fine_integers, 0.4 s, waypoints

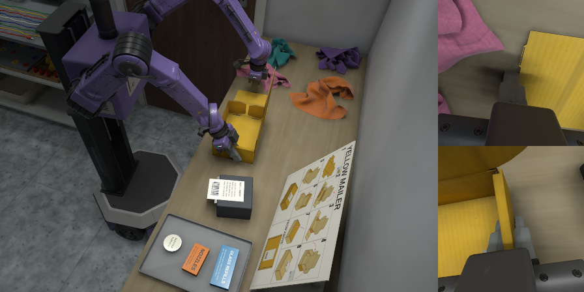R 550 -169 825, 53 -3 -85, -5 -100 0, 13. L 555 224 812, 0 0 -100, -6 -100 0, 0. Base. Camera 634 -915 1766, -13 63 -76, 98 22 1
54994,-16942,82548,30085,-779,8559,1343,55500,22405,81248,-31364,946,-64,0,0,0,0

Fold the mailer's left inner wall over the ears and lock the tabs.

55252,-16996,82107,29983,-751,8868,888,55606,21898,82943,-32057,970,-38,0,1,0,-2
